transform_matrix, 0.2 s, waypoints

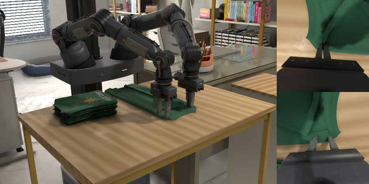R 644 -74 20, -3 0 -100, 100 0 -3, 38. L 642 85 16, 0 0 -100, -100 0 0, 4. Base. Camera 1578 -884 531, -76 56 -32, 60 80 -3
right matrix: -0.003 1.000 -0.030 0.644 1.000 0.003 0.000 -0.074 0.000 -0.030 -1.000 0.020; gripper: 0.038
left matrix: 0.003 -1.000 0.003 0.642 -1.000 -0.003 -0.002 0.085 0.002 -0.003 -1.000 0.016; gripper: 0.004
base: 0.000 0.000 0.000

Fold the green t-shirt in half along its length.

right matrix: -0.003 1.000 -0.030 0.644 1.000 0.003 0.000 -0.074 0.000 -0.030 -1.000 0.019
left matrix: 0.003 -1.000 -0.001 0.641 -1.000 -0.003 -0.002 0.085 0.002 0.001 -1.000 0.012; gripper: 0.000
